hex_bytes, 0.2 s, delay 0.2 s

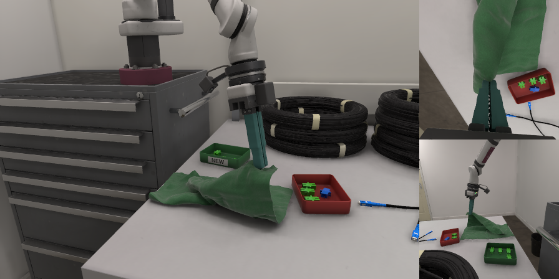R 84 208 492, 15 97 -19, 60 6 80, 1. Camera 1085, -1 32 95, 100 3 0

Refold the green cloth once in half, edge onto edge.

7FB80A7F5800800800FFF
